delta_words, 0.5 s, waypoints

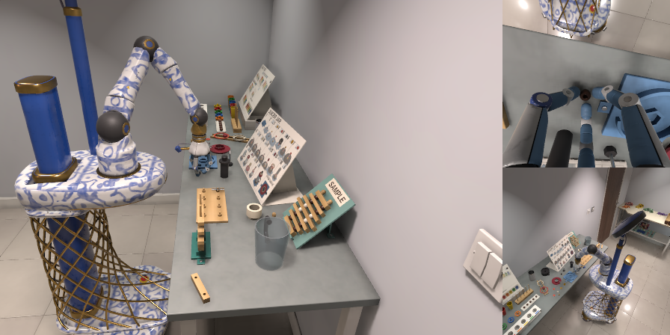R -194 686 1302, -1 100 -1, 20 1 98, 22, tips 0 -20 147, 16 10 147, -17 10 146. Base. Camera 701, 2 45 89, 100 -5 0

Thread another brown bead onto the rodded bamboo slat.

R down 8 away 2 tipaway 0 close 22t500506499i495497500m506497500 B500500500
